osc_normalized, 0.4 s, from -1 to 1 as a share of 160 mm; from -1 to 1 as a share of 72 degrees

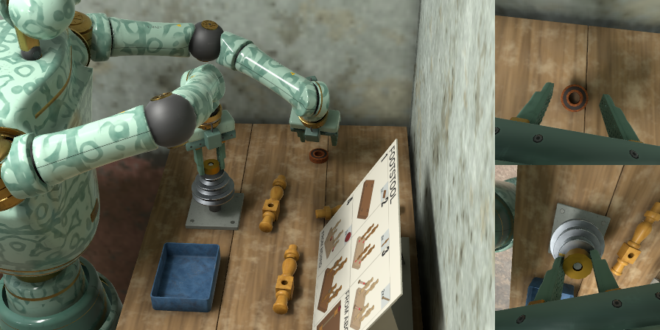R 401 103 895, 0 1 -100, 89 46 0, 36. L 634 312 820, 8 49 -87, 98 -17 -1, 66. Base. Camera 659 -1313 1992, -10 79 -61, 100 8 -5

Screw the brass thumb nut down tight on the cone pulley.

[0.000, 0.001, -0.001, -0.003, 0.004, -0.642, 0.56, 0.000, 0.000, 0.000, 0.000, 0.000, 0.000, -0.20, 0.000, 0.000, 0.000]
